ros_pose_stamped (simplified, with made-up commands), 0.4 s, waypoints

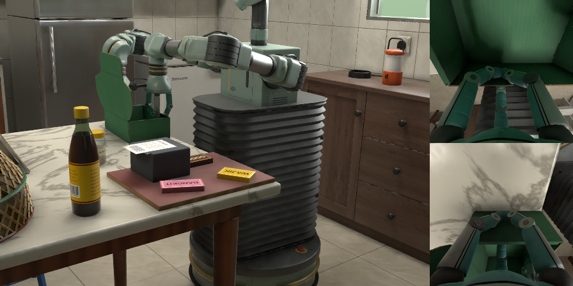R 536 -114 32, 1 8 -100, -85 52 3, 12, tips 0 -3 148, 5 5 148, -28 16 144. L 458 37 53, 1 -1 -100, 48 -88 1, 0, tips 0 5 145, 6 -3 145, -8 -5 145. Base. Camera 1193 1570 453, -51 -81 -27, -85 53 2
right_pose: {position: {x: 0.5357, y: -0.1137, z: 0.0322}, orientation: {x: -0.489, y: 0.871, z: 0.033, w: 0.024}}
right_gripper: {position: 0.0122}
right_thumb: {thumb_x: 0.0000, thumb_y: -0.0030, thumb_z: 0.1476}
right_index: {index_x: 0.0045, index_y: 0.0051, index_z: 0.1485}
right_middle: {middle_x: -0.0281, middle_y: 0.0162, middle_z: 0.1443}
left_pose: {position: {x: 0.4581, y: 0.0365, z: 0.0528}, orientation: {x: 0.968, y: 0.250, z: 0.003, w: 0.005}}
left_gripper: {position: 0.0000}
left_thumb: {thumb_x: 0.0000, thumb_y: 0.0054, thumb_z: 0.1448}
left_index: {index_x: 0.0056, index_y: -0.0027, index_z: 0.1446}
left_middle: {middle_x: -0.0078, middle_y: -0.0054, middle_z: 0.1455}
base: {forward: 0.0000, left: 0.0000, turn_left: 0.000}

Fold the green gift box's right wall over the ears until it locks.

right_pose: {position: {x: 0.5354, y: -0.1136, z: 0.0252}, orientation: {x: -0.482, y: 0.860, z: 0.143, w: 0.087}}
right_gripper: {position: 0.0270}
right_thumb: {thumb_x: 0.0000, thumb_y: 0.0252, thumb_z: 0.1275}
right_index: {index_x: -0.0302, index_y: -0.0171, index_z: 0.1166}
right_middle: {middle_x: -0.0052, middle_y: 0.0034, middle_z: 0.1345}
left_pose: {position: {x: 0.4571, y: 0.0374, z: 0.0436}, orientation: {x: 0.969, y: 0.248, z: 0.000, w: 0.001}}
left_gripper: {position: 0.0280}
left_thumb: {thumb_x: 0.0000, thumb_y: -0.0163, thumb_z: 0.1304}
left_index: {index_x: -0.0213, index_y: 0.0124, index_z: 0.1208}
left_middle: {middle_x: 0.0213, middle_y: 0.0134, middle_z: 0.1209}
